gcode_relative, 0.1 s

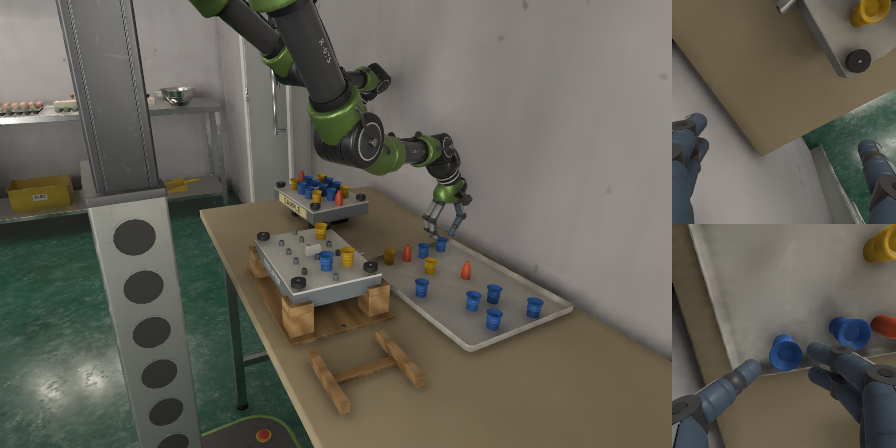R 634 -41 57, -8 0 -100, -99 8 8, 40, tips 0 -29 145, 12 28 146, -12 28 146. L 648 450 193, 0 0 -100, -77 64 0, 126, tips 0 75 145, 12 -74 147, -12 -74 147. Base. Camera -156 -851 535, 46 80 -38, 87 -49 1

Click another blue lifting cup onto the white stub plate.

T1 G91 G1 X-0.2 Y-0.2 Z-4.9 A0.0 B0.0 C0.0 S39.5
